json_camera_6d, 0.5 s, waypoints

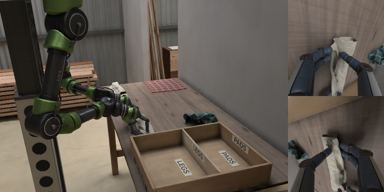R -2 179 1345, 53 75 39, -82 58 0, 21, tips 0 -19 146, 12 19 146, -12 18 146. L -59 126 1514, 51 75 42, 82 -57 2, 20, tips 0 19 145, 12 -18 147, -12 -18 146. Base. Camera 685, -4 -94 -35
{"right": {"position": [-0.002, 0.179, 1.345], "rotation": [0.222, 0.323, -0.920, -0.818, 0.575, 0.005], "gripper": 0.021, "thumb": [0.000, -0.019, 0.146], "index": [0.012, 0.019, 0.146], "middle": [-0.012, 0.018, 0.146]}, "left": {"position": [-0.059, 0.126, 1.514], "rotation": [-0.261, -0.335, 0.905, 0.820, -0.572, 0.024], "gripper": 0.020, "thumb": [0.000, 0.019, 0.145], "index": [0.012, -0.018, 0.147], "middle": [-0.012, -0.018, 0.146]}, "base": [0.000, 0.000, 0.000]}

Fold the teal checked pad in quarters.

{"right": {"position": [-0.018, 0.162, 1.334], "rotation": [0.222, 0.322, -0.920, -0.895, 0.442, -0.062], "gripper": 0.021, "thumb": [0.000, -0.020, 0.146], "index": [0.012, 0.018, 0.146], "middle": [-0.012, 0.018, 0.147]}, "left": {"position": [-0.072, 0.105, 1.501], "rotation": [-0.260, -0.332, 0.907, 0.893, -0.440, 0.095], "gripper": 0.020, "thumb": [0.000, 0.020, 0.146], "index": [0.012, -0.018, 0.147], "middle": [-0.012, -0.018, 0.146]}, "base": [0.000, 0.000, 0.000]}
